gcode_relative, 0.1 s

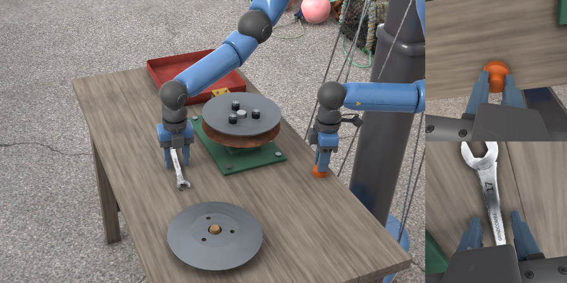R 598 -12 21, -1 0 -100, 99 -14 -1, 42. L 229 165 36, 0 0 -100, -33 -94 0, 22. Base. Camera 971 1186 994, -30 -75 -58, -93 37 1

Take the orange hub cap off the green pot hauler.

T1 G91 G1 X0.1 Y0.0 Z-0.7
T2 G91 G1 X0.0 Y0.0 Z0.0 A0.0 B0.0 C0.0 S0.3
